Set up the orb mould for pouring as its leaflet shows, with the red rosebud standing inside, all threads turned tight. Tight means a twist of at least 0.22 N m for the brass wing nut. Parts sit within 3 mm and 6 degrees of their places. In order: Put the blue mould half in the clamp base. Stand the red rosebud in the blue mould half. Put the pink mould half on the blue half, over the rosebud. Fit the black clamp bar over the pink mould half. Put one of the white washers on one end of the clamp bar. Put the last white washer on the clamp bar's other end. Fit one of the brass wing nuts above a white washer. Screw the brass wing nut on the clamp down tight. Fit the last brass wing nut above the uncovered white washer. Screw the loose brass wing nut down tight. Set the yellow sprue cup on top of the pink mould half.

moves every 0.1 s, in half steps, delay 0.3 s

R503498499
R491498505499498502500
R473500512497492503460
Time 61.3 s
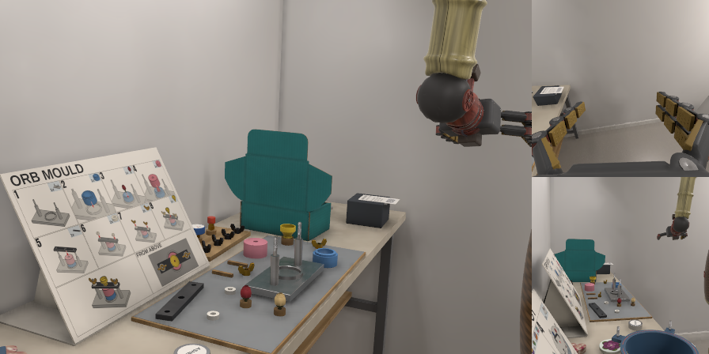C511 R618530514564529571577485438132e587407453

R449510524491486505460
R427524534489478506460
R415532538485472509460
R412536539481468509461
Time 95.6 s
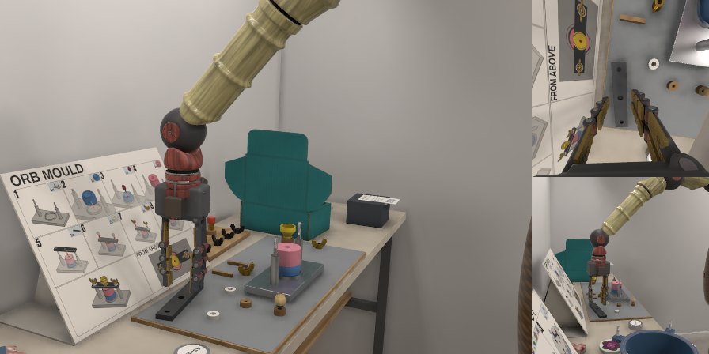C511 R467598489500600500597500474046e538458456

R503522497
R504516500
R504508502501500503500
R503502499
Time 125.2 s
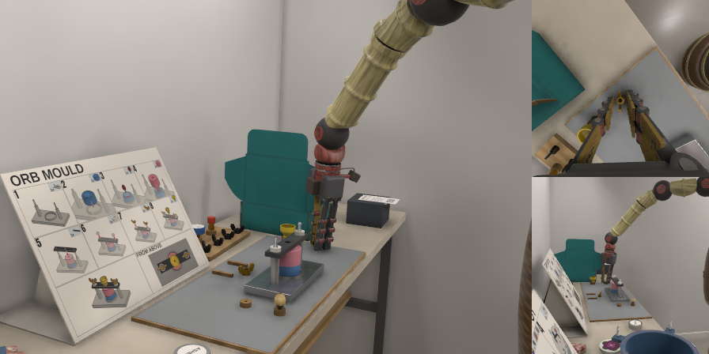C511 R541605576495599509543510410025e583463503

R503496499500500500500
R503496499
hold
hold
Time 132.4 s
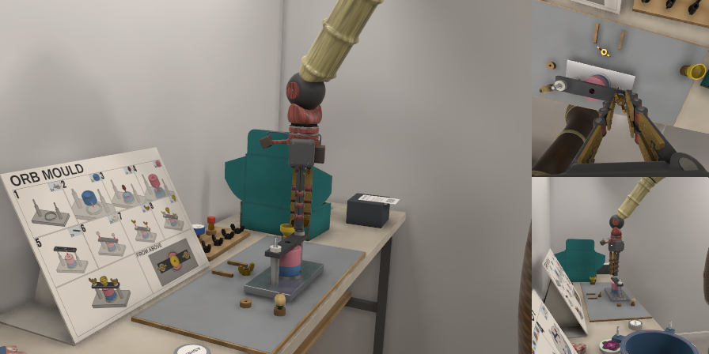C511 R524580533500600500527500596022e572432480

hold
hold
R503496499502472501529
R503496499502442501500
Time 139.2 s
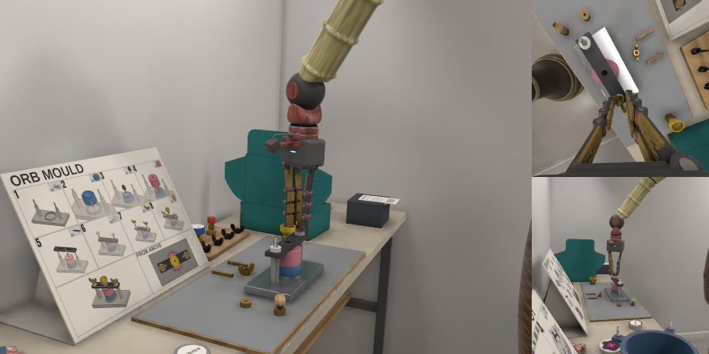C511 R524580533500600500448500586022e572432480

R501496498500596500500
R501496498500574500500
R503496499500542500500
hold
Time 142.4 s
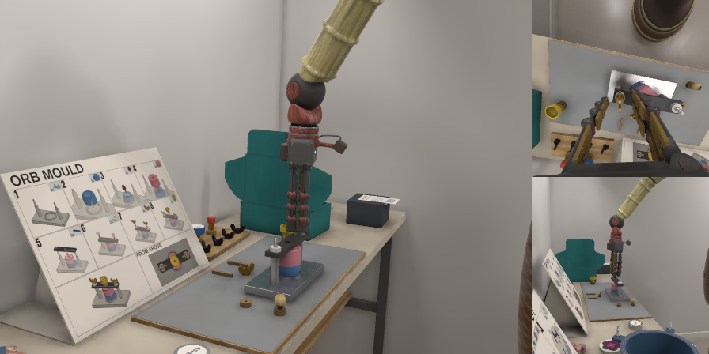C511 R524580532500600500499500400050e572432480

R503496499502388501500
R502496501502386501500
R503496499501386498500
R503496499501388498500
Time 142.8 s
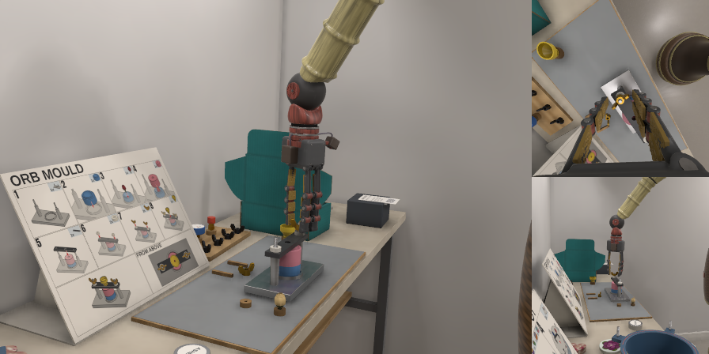C511 R524580532500600499573500431050e572432480

R503496499500390500471
R504496500499406502500
R504496500500426500500
R503496499502458501500
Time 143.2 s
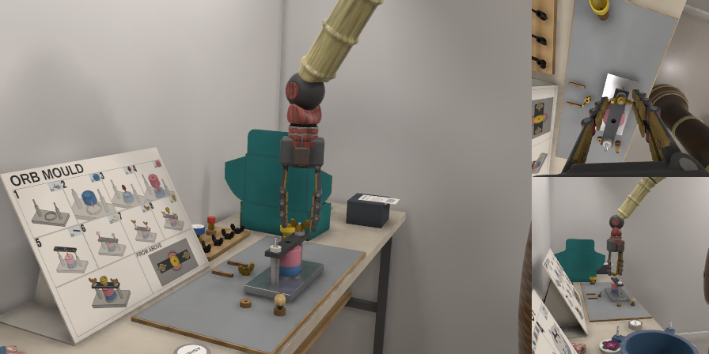C511 R524580532501600500600499497050e572432480

hold
hold
hold
hold
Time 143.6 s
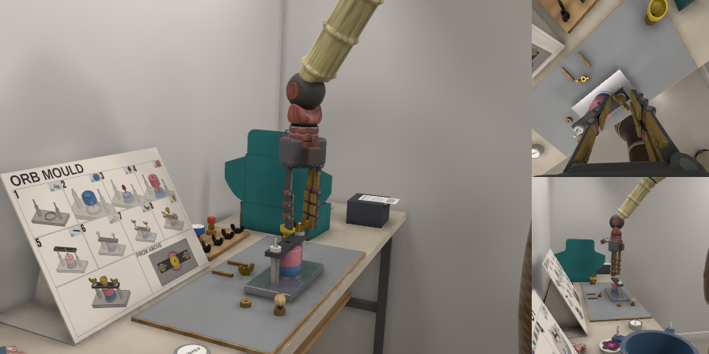C511 R524580532500600500587500549034e572432480

hold
hold
hold
R503496499500528500500
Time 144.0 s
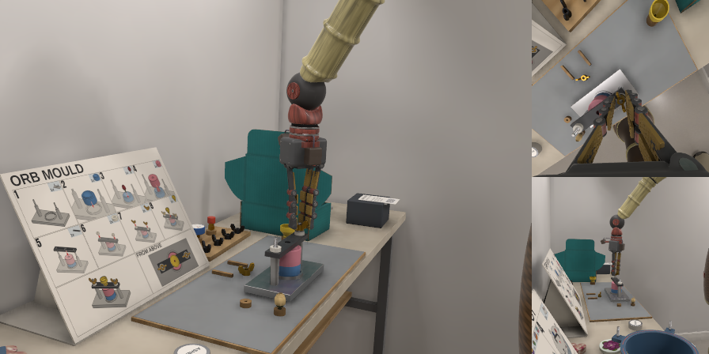C511 R524580532500600500587500549021e572432480

R503496499499558502500
R503496499499584502500
R503496499500602500500
R503496499500612500500
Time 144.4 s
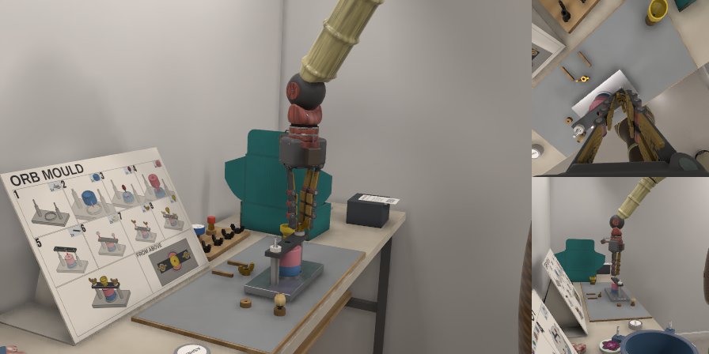C511 R524580532500600500593500537021e572432480

R503496499499614502500
R503496499499614502500
R503496499499614502500
R503496499500612500500
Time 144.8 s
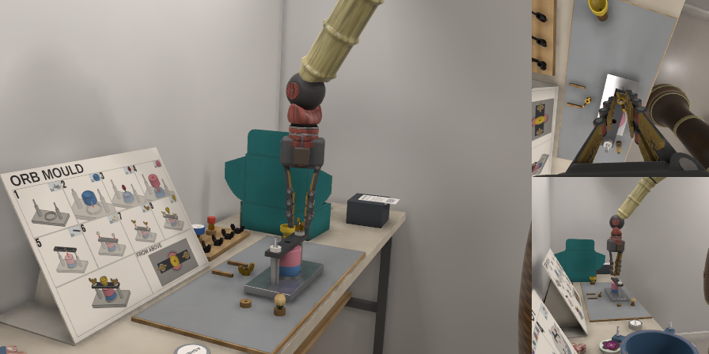C511 R524580532500600500597500475021e572432480

R502496501500612500500
R502496501499614502500
R502496501499614502500
R504496500499614502500
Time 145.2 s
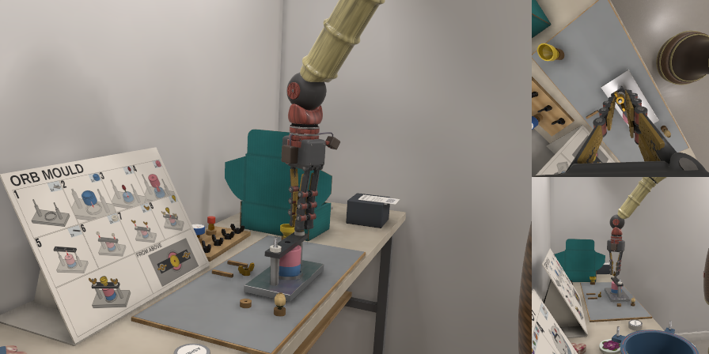C511 R524580532500600500547500412021e572432480

R504496500500614500500
R504498500500612500500
R504498500499612502500
R504498500499614502500
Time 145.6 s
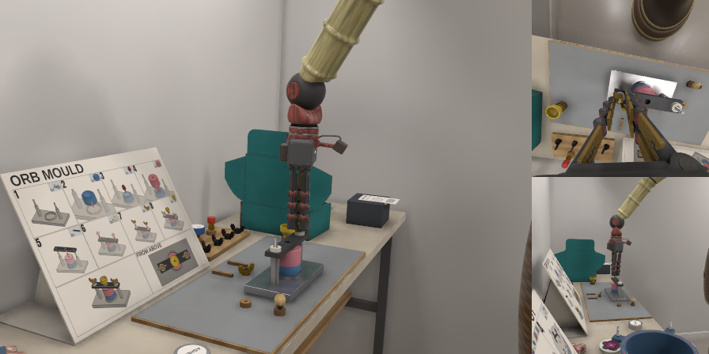C511 R524580532500600500467500405021e572432480

R505498498497614501500
R503498497498614499500
R503498497500614500500
R503498497500612500500
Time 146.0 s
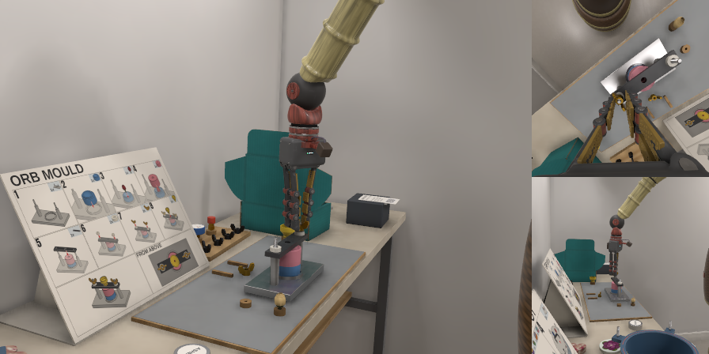C511 R524580533500600500405500469022e572432480

R503496497499612502500
R503496497499614502500
R503496497499614502500
R503496497500614500500
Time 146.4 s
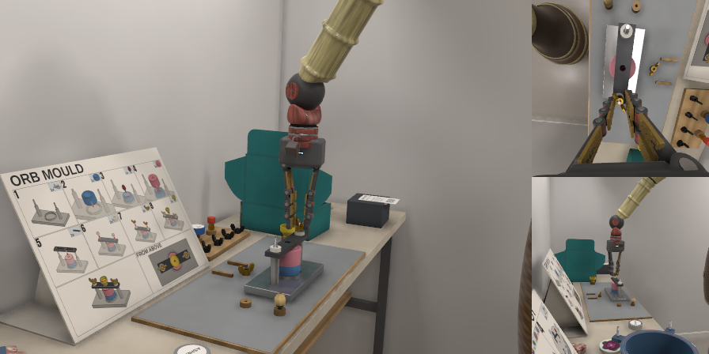C511 R524580533500600500413500549021e572433480

R504496495500614500500
R504496495500612500500
R503498497499610502500
R501498498499596502500
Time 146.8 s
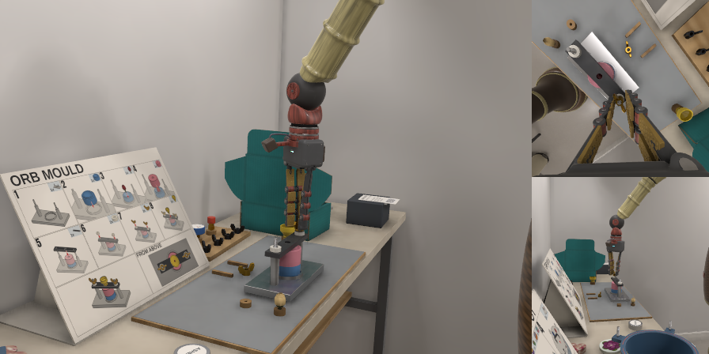C511 R524580533500600500477500597021e572432480

R501496498500574500500
R501496498500542500500
hold
R503496499
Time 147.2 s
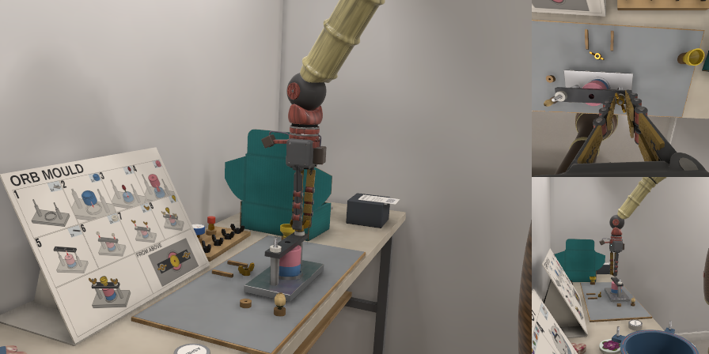C511 R524580533500600500542500591021e572432480

hold
R503496499500496500529
R503496499500472500500
R503496499500444500500
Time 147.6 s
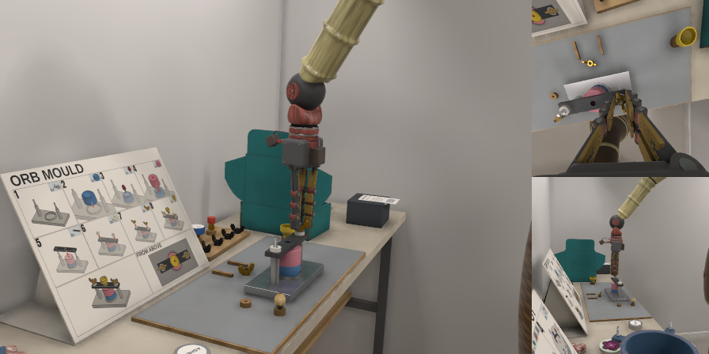C511 R524580532500600500558500581021e572432480

R503496499500416500500
R503496499500398500500
R503496499500390500500
R504496500500388500500
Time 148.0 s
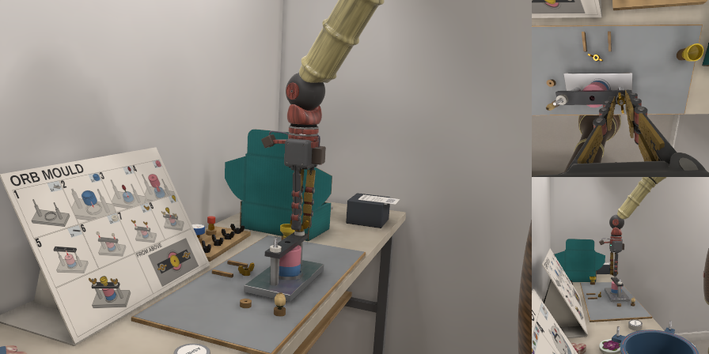C511 R524580532500600500534500594022e572432480

R504496500500386500500
R503498499500386500500
R503498499500386500500
R503496499500386500500
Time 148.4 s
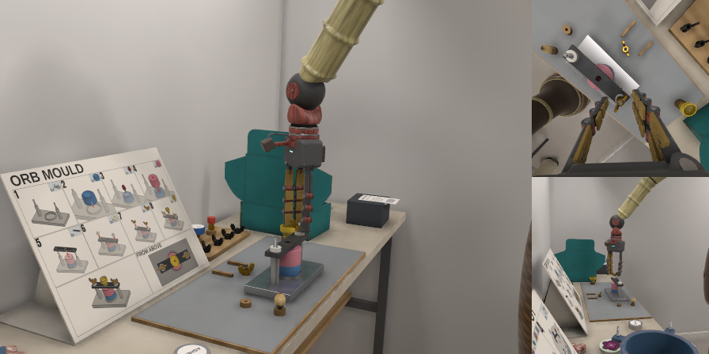C511 R524580532500600500447500585050e572432480

R504496500500388500500
R504496500500388500500
R503496499500386500500
R502496501500386500500
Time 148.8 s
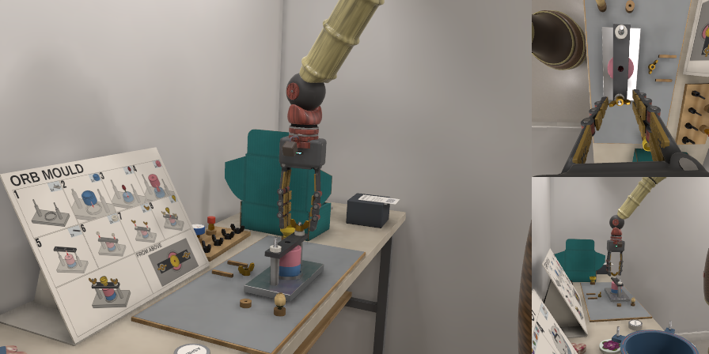C511 R524580532500600500402500518050e572432480

R503496499500388500500
R503496499502388501500
R503496499502386501500
R503496499500386500500
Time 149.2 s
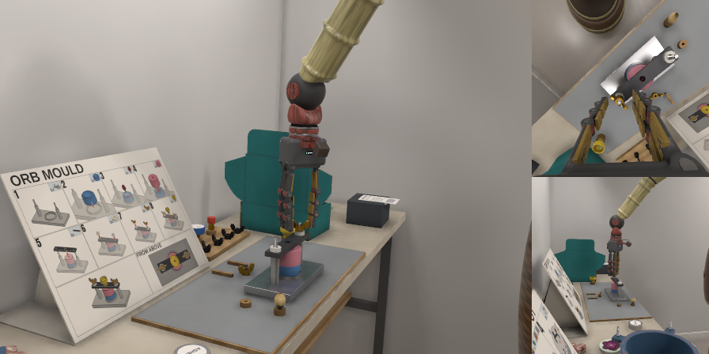C511 R524580532500600499414500448050e572433480

R503498499501388498500
R504498502502388501500
R503496499500386500500
R503494499500386500500
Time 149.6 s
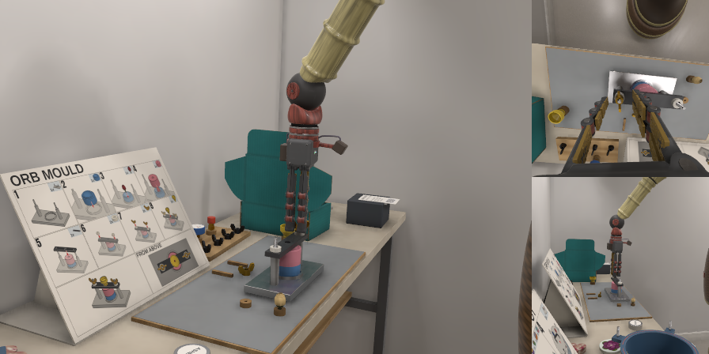C511 R524580532500600499480499402050e572433480

R503496499500388500500
R504498500502388501500
R503496499502386501500
R503496499500386500500
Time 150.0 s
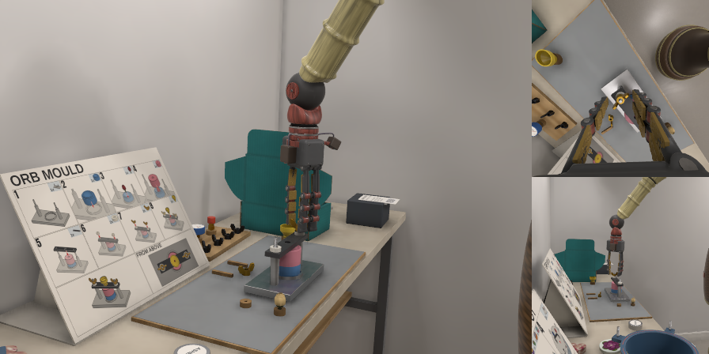C511 R524580532500600499558499419050e572433480

R503496499500388500500
R503496499500390500471
R503496499502406501500
R503496499502426501500
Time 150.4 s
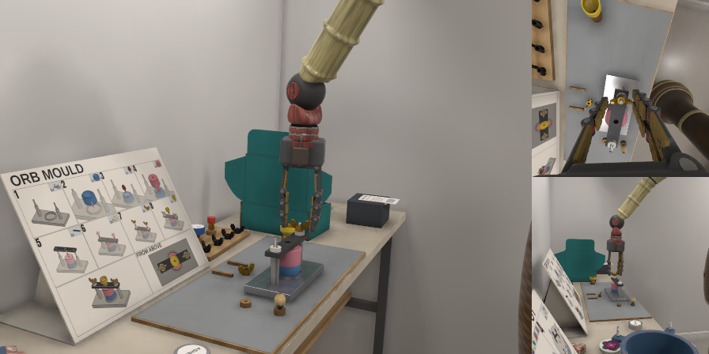C511 R524580532500600499599500488050e572433480

R505496498500458500500
hold
R503498499500498500500
hold
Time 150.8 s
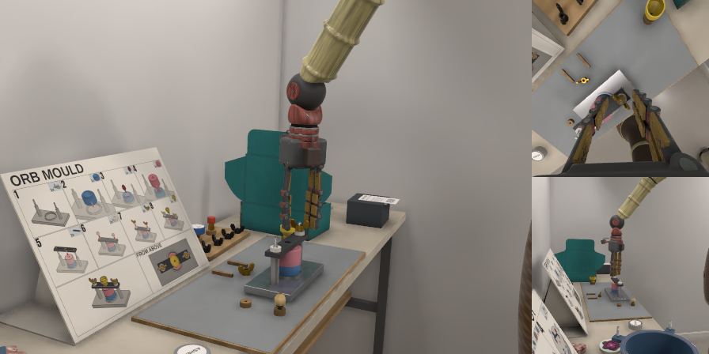C511 R524580532500600500587500550047e573433480

R500496500
hold
hold
hold
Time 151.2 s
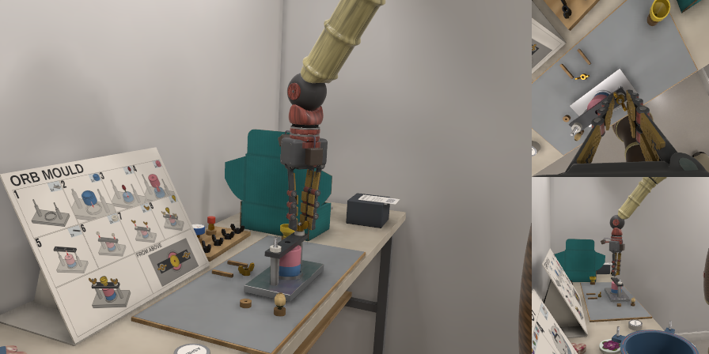C511 R525580532500600500586500551022e572433480

hold
R502496501500528500500
R503496499500560500500
R501496498499586502500
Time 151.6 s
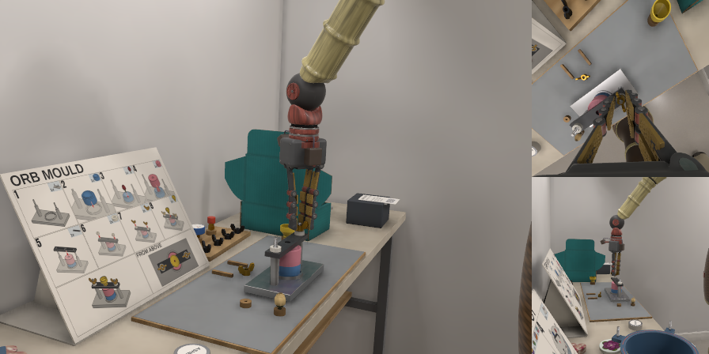C511 R524580532500600500586500551022e572433480

R501496498499604502500
R503496499500612500500
R503496499500614500500
R503496499500614500500
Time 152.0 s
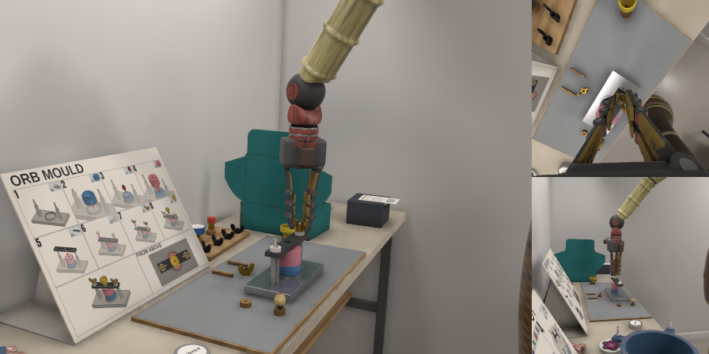C511 R524580532500600499600500506021e572433480

R503496499500614500500
R502496501500612500500
R502496501501612503500
R502496501501614503500
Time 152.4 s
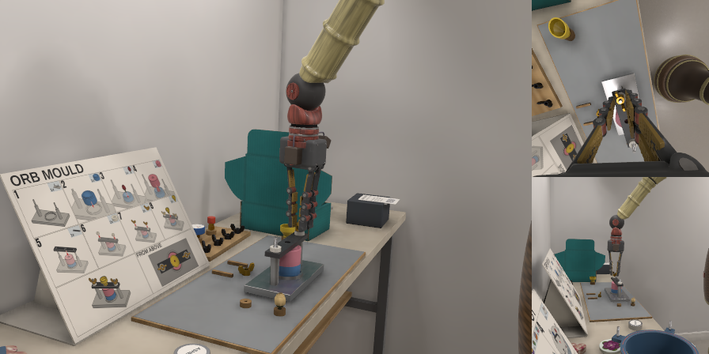C511 R524580532500600499572499431021e572433480

R503496499499614502500
R503496499498614499500
R504496500498614499500
R504496502500614500500
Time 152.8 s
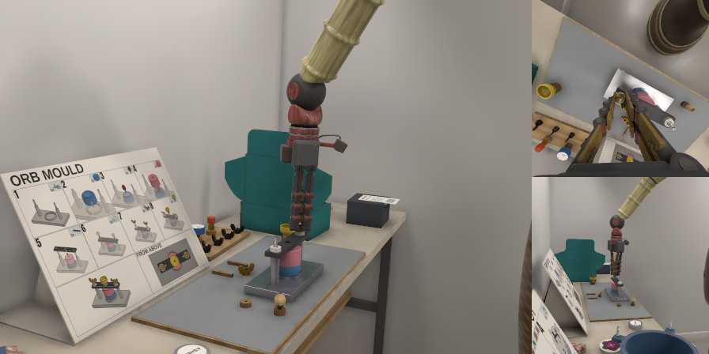C511 R524580532500600500498500400021e572433480

R504498500499614502500
R504498500499614502500
R505498498500614500500
R505496498500614500500
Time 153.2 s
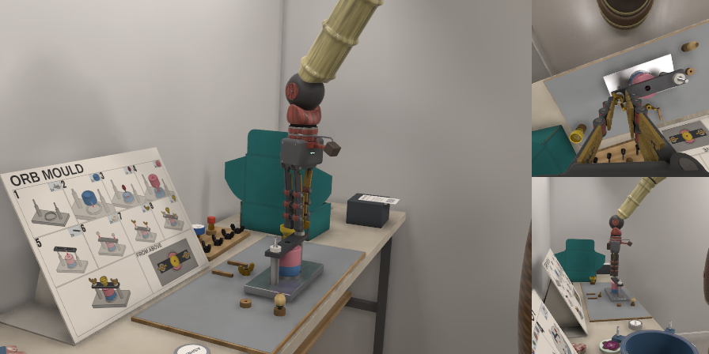C511 R524580532500600500425500434022e572433480

R504496495500614500500
R504496495499612502500
R504498495499612502500
R503498497500614500500
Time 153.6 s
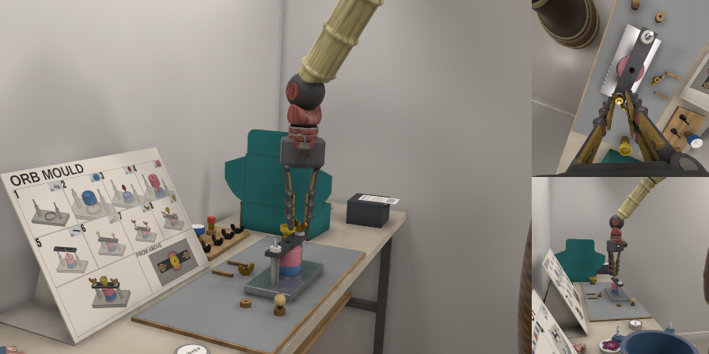C511 R524580533500600500402500521022e572433480

R503498497498614499500
R504498495497614501500
R504498495499614502500
R504498495500614500500
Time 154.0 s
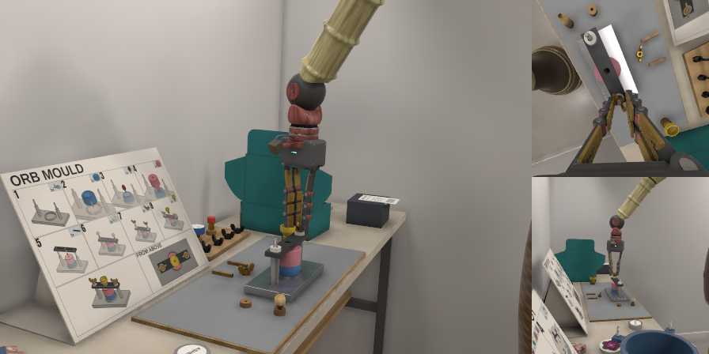C511 R524580533500600500440500580022e572433480

R502496494500610500500
R502496496499594502500
R502496496499574502500
R503498499500544500500
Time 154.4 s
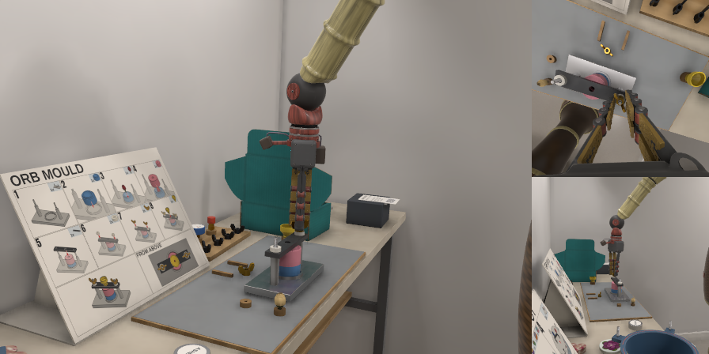C511 R524580533500600500518500598022e572433480

hold
hold
hold
R503496497500472500529
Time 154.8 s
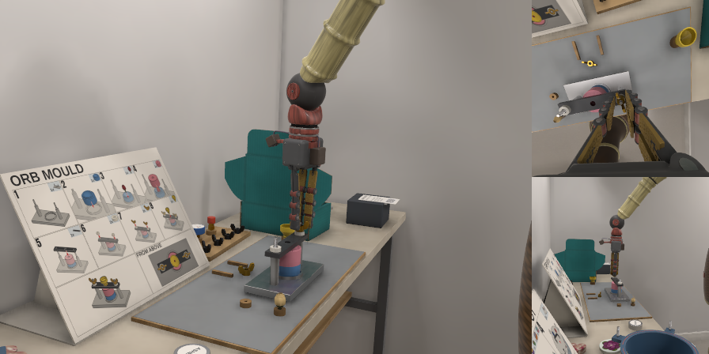C511 R524580533500600500559500581022e572433480

R503496497500442500500
R503496499500414500500
R503496499500396500500
R503496499500386500500
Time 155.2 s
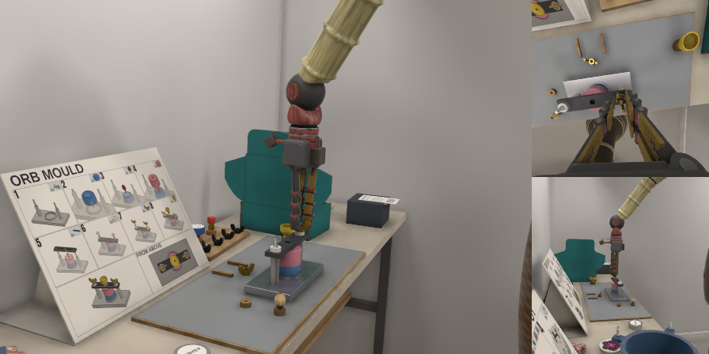C511 R524580532500600500548500588021e572433480

R504496500500386500500
R504496500500386500500
R503496499500386500500
R503496499500386500500
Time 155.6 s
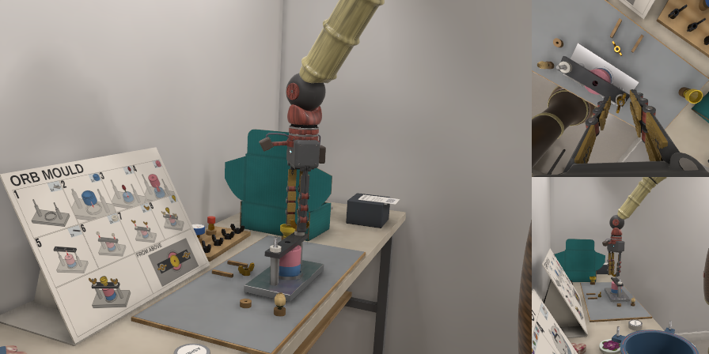C511 R524580532500600500475500597044e572433480

R503498499500386500500
R504498500500386500500
R504496500501386498500
R502496501501386498500
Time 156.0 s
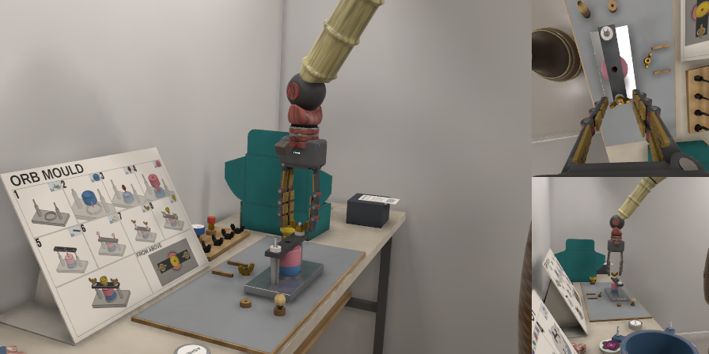C511 R524580532500600500412500547050e573433480

R500496500500388500471
R503496499500404500500
R504496500500426500500
R503496499500458500500
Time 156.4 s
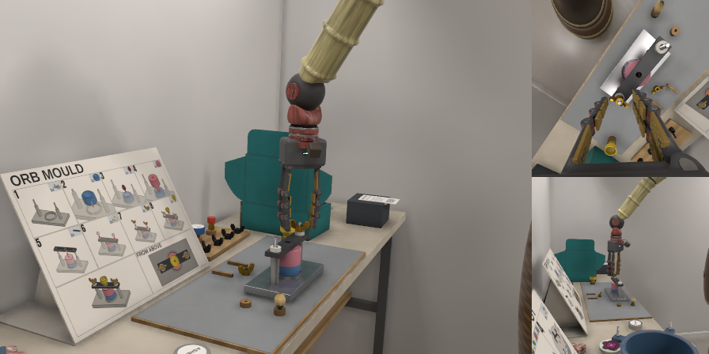C511 R524580532500600500406500466051e572433480

Re490500513
hold
R504498500500500500500
R504496500
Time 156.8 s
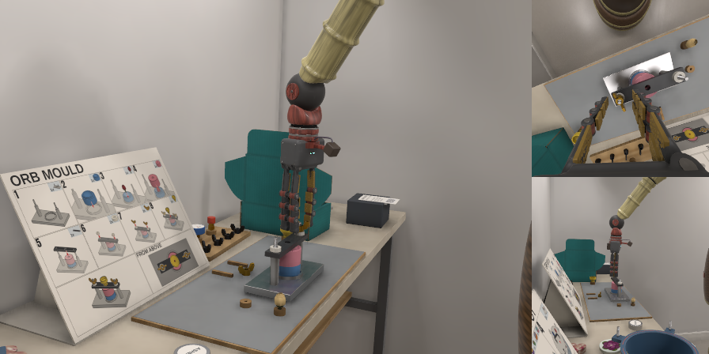C511 R524580532500600500430500428043e572433480

hold
hold
hold
R503496499499522502500
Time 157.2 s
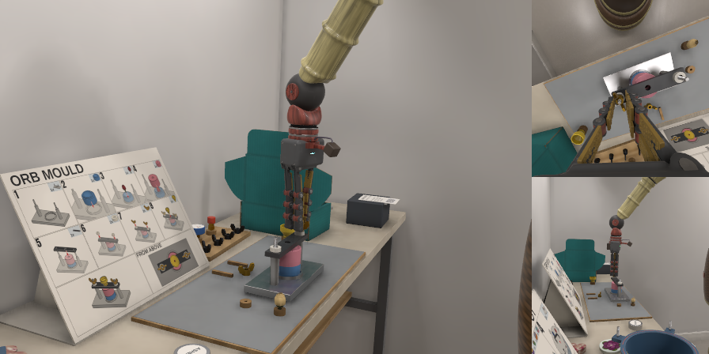C511 R524580532500600500430500428022e572432480

R503496499499544502500
R502496501500566500500
R504496500500580500500
R504496500502586501500
R504496500500588500490
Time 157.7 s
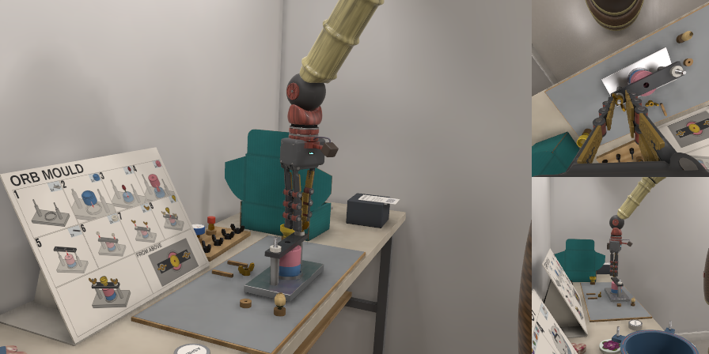C511 R524580532500600499417499444022e572432480

R503496497500588500487
R503496497500586500500
R503496497500574500500
R503496497499560502500
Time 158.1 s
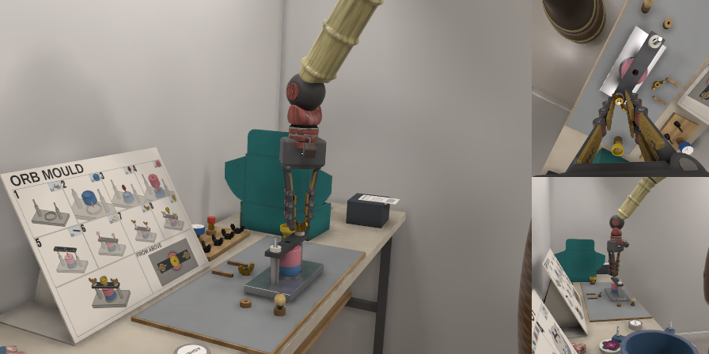C511 R524580533500600500400500496022e572432480

R503496497499546502500
R503496497500538500500
R503496497500534500500
R503496497500534500500
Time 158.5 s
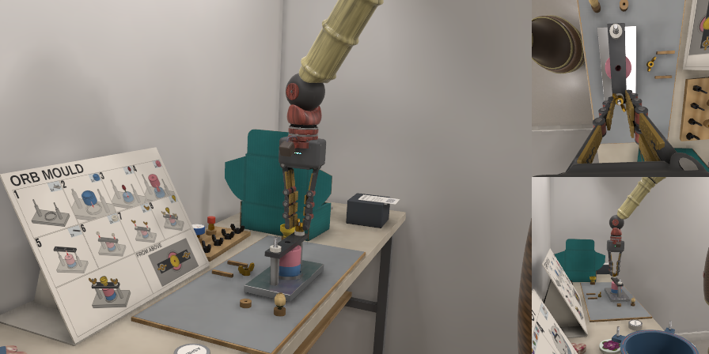C511 R524580533500600500412500548022e572432480

R502496501500534500500
R502496501500534500500
R502496501499534502494
R502496501501534503500
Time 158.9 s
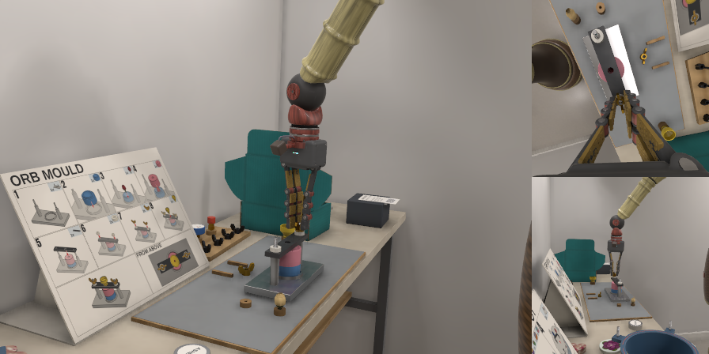C511 R524580532500600500428500569015e572432480

R502496501502534501500
R503496499500534500500
R503496499500534500500
R503496499500534500500
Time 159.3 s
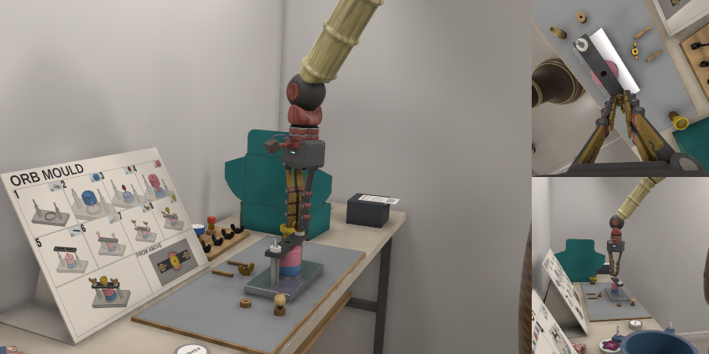C511 R524580532500600500450500587015e572433480

R503496499500532500500
R503496499500534500500
R503496499500534500500
R503496499502534501500
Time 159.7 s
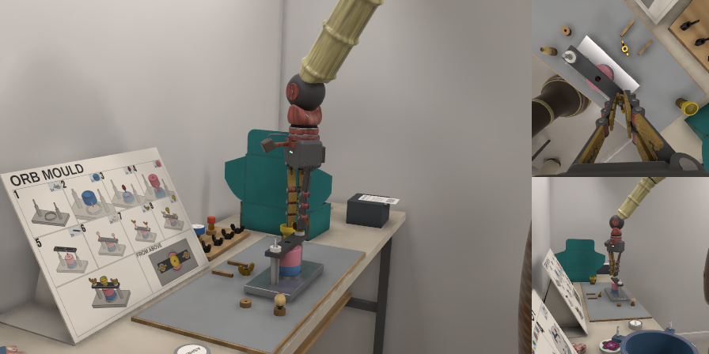C511 R524580532500600499470501595015e572433480

R503496499502536501500
R503496499500534500500
R503496497500526500500
R503496497502520501500
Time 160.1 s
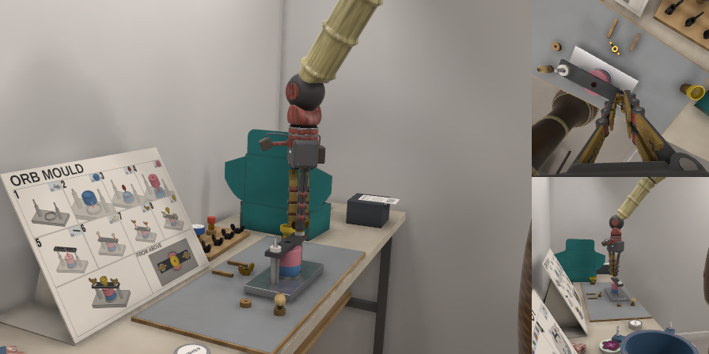C511 R524580533500600499493501600015e572433480

R503496499500498500500
hold
hold
hold
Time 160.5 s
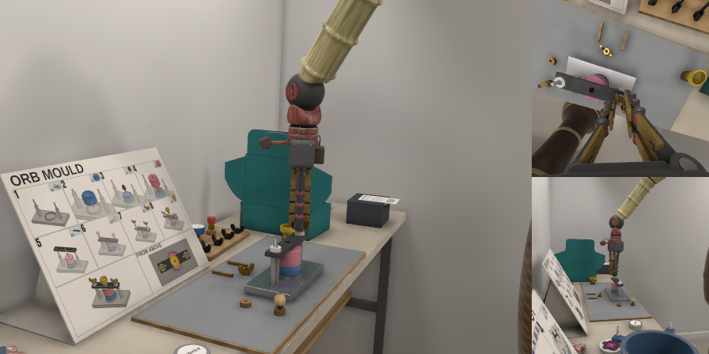C511 R524580533500600500512500599016e572433480

hold
R505496498500502500521
hold
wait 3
R503496499
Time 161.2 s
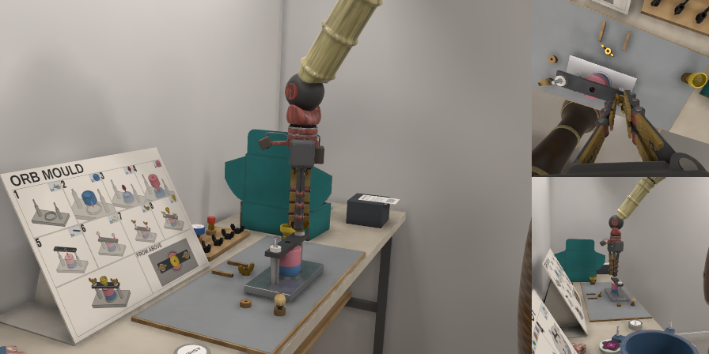C511 R524580533500600499508501600015e572433480

hold
hold
hold
hold
